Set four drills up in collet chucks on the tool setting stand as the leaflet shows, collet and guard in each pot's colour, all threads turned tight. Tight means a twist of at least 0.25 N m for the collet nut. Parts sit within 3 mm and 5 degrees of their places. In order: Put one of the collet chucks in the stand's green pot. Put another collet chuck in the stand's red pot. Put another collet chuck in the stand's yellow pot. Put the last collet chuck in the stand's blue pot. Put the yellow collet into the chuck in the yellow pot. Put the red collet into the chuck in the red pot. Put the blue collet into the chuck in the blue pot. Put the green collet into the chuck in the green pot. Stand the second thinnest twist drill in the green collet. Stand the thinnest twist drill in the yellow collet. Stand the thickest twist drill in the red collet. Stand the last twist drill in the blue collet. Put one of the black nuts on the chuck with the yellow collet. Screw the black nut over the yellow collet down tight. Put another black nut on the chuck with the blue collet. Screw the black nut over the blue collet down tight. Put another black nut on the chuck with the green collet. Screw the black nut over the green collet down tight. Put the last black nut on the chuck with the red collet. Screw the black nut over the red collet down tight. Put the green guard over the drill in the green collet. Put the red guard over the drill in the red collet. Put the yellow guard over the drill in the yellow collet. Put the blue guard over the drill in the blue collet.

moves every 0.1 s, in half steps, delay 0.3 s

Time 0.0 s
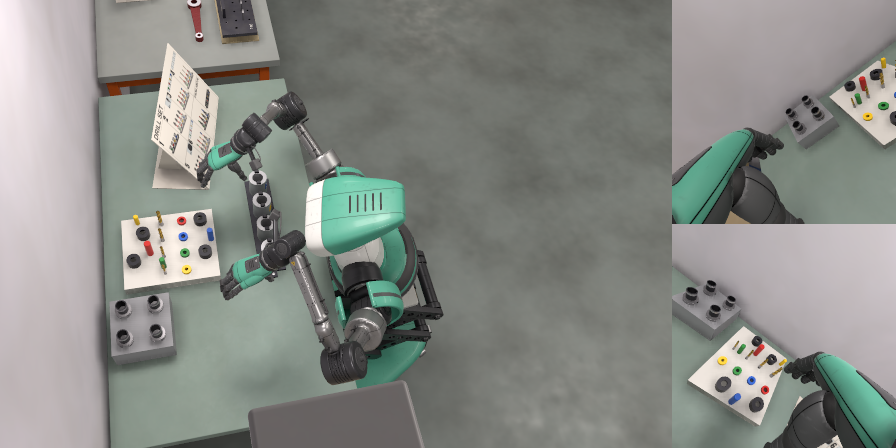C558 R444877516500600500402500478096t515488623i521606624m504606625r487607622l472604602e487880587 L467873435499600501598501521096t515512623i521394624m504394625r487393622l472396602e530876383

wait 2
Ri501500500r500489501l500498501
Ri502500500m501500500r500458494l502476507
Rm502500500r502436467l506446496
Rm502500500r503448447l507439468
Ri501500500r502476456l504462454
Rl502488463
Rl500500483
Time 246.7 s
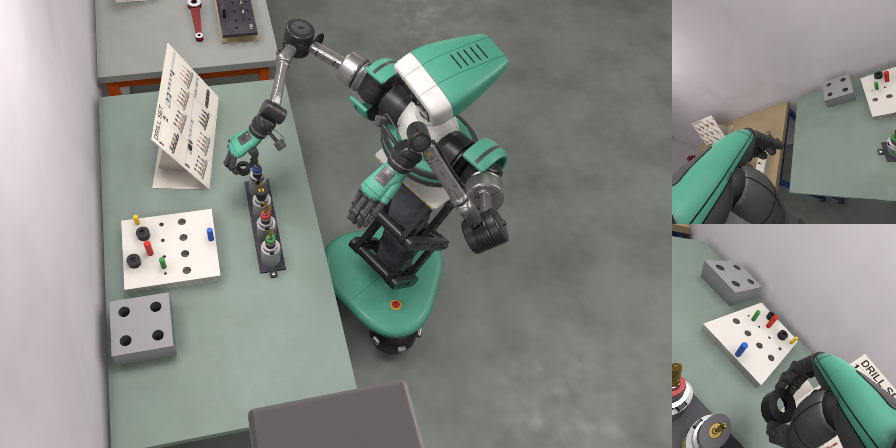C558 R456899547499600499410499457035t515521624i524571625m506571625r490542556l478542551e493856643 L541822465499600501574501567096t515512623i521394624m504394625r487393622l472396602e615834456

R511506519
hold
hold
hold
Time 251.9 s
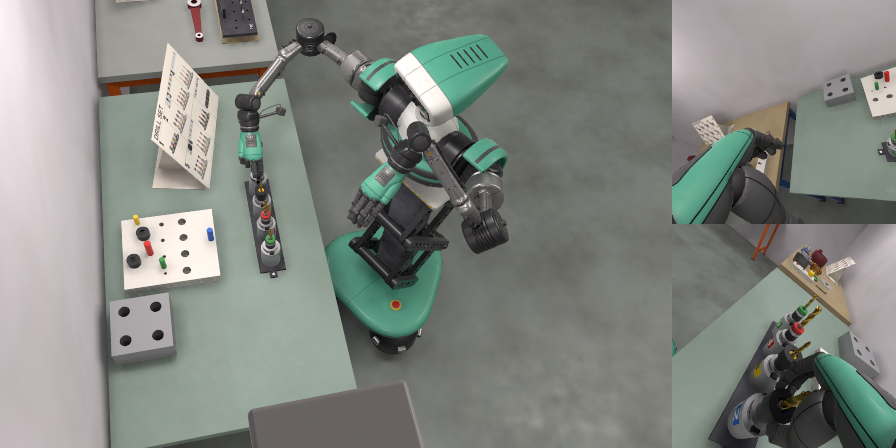C558 R463921561500600500514500401035t515521624i524571625m506570625r490543556l478542551e502865655 L541822465499600500574501567096t515512623i521394624m504394625r487393622l472396602e615834456

Rt500499500i500501500m500501500
Rt500498500i500502500m500502500
Rt500498500i500502500m500502500
Rt500494500i500507500m500507500r500499501l500499501
Rt500495500m500507500r500499502l501497503
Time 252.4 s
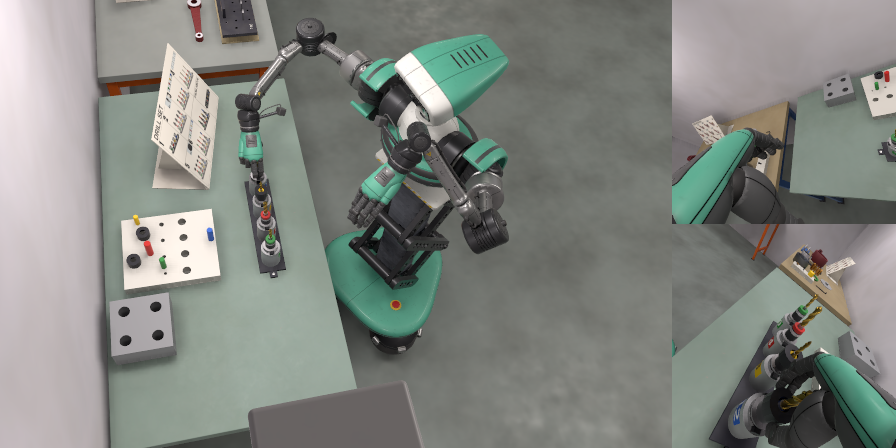C558 R463922561500600500514500401039t515519624i524573626m506573625r490543556l478542551e502865655 L541822465499600500574501567096t515512623i521394624m504394625r487393622l472396602e615834456

Rt500497500r500500505l501497504
Rr500499504l501499505
R500498500500496500500r500499507l500500504
R499498498500472500500l500500502
R499498498500444500500r500499504l500500502
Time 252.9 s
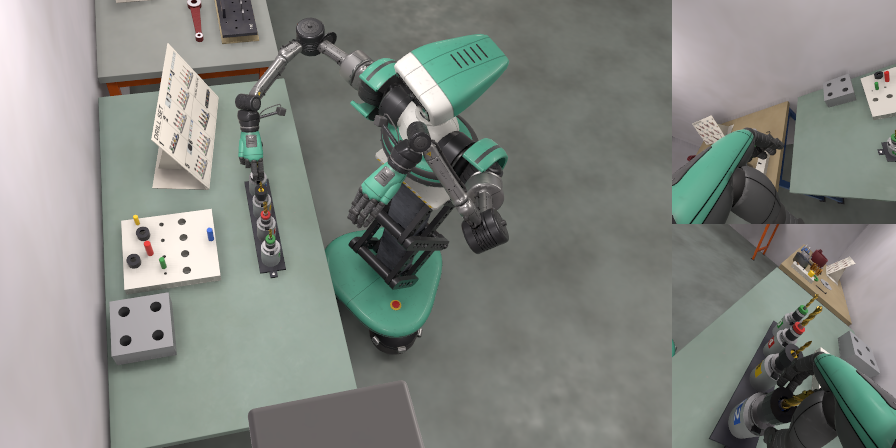C558 R463922561500600500514500401051t515514624i524579626m506580626r490542558l478540553e502865655 L541822465499600500574501567096t515512623i521394624m504394625r487393622l472396602e615834456

R499500498502418499500
R499500498502400499500r500500501l501500502e443478424
R499498498499392498500r500500501
R499496498500390500500e450478407
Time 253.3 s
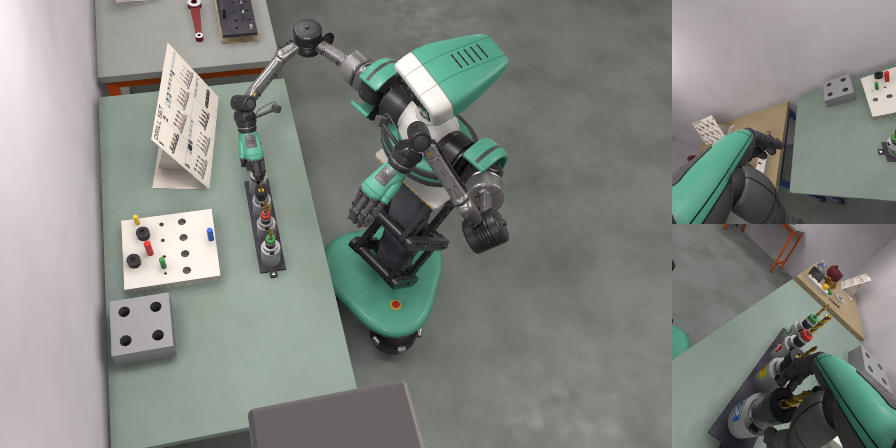C558 R463921561500600500534500406052t515514624i524579625m506580626r490541565l478539557e499864651 L541822466499600500574501567096t515512623i521394624m504394625r487393622l472396602e615834456

R502500499502390499500l500500501
R502498499502392499500
R502498499502392499500
R500498500501390502500e485484433
